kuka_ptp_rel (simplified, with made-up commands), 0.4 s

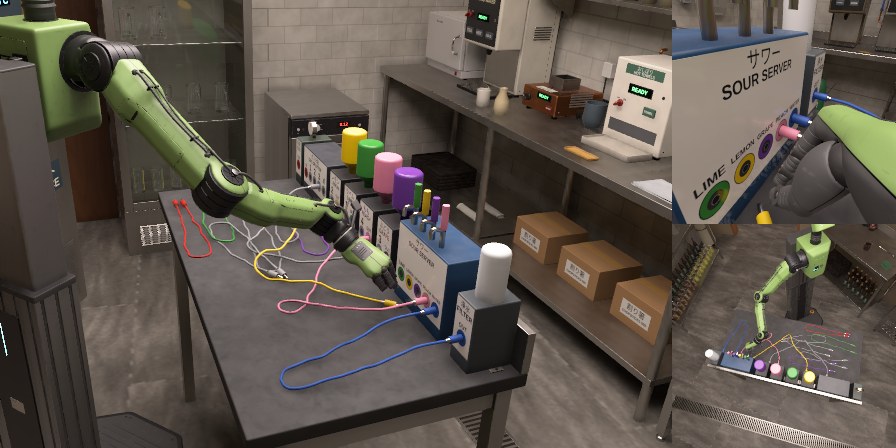R joints -9 53 67 -59 136, 344 -709 74, 41 -32 -85, -46 -88 11, 0, tips 15 37 124, 17 52 126, 7 43 74, -10 40 66. Torso joints 858. Base. Camera -892 -1214 845, 80 43 -42, 48 -87 4

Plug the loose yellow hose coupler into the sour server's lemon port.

PTP_REL {A1 0.26, A2 0.01, A3 -0.21, A4 0.04, A5 -0.20}
GRIP(0.2)
SET_thumb({thumb_x 0.0, thumb_y 5.0, thumb_z -0.7})
SET_index({index_x -0.2, index_y -3.8, index_z -0.6})
SET_middle({middle_x 0.0, middle_y 0.0, middle_z -1.1})
